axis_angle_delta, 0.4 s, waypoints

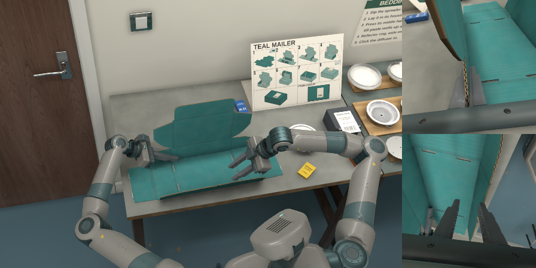R 539 -25 107, 15 50 -85, -98 0 -18, 39. L 707 168 21, 1 -85 -52, -100 -1 0, 3. Base. Camera -414 402 1623, 60 -18 -78, -23 -97 5

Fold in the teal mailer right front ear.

right position: -6.6 -6.2 -1.9; rotation: 0.92 0.37 0.11 16.5; gripper: 3.2
left position: 0.0 0.0 0.0; rotation: 0.27 -0.79 -0.55 0.4; gripper: 0.0
base: 0.0 0.0 0.0
